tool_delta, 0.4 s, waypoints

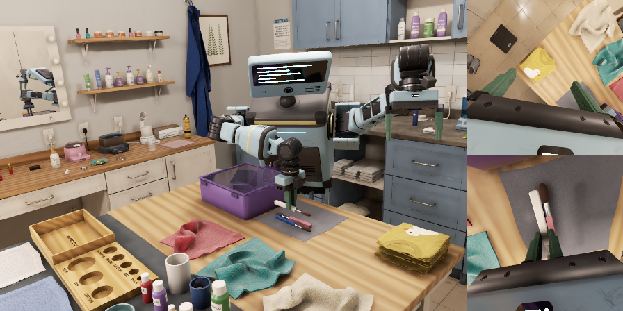R 168 545 1222, -1 100 1, 77 0 64, 14. L 467 254 964, -6 97 -24, -97 0 25, 110. Base. Camera 619, -2 27 96, 100 7 0

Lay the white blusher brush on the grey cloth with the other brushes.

R500500505500500500496 L500500500 B500500500
